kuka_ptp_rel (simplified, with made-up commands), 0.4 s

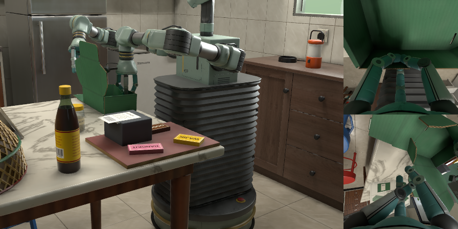R joints 95 49 -74 89 -101 91 103, 582 -200 131, 26 52 -81, -10 85 52, 33, tips 0 34 130, 13 12 155, -20 8 157. L joints 106 19 -96 102 -108 105 -11, 458 37 53, 1 -1 -100, 52 -85 1, 0, tips 0 5 145, 6 -3 145, -8 -6 146. Torso joints 137. Base. Camera 1194 1570 453, -51 -81 -27, -85 53 2

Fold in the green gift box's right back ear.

R: PTP_REL {A1 -7.30, A2 -3.58, A3 -1.22, A4 -3.91, A5 1.02, A6 -3.49, A7 -0.81}
R: GRIP(30.3)
R: SET_middle({middle_x 3.3, middle_y 1.0, middle_z -1.0})
L: PTP_REL {A1 0.02, A2 0.04, A3 0.02, A4 0.09, A5 0.00, A6 0.00, A7 0.06}
L: GRIP(28.5)
SET_base({forward 0.1, left 0.1, turn_left 0.05})
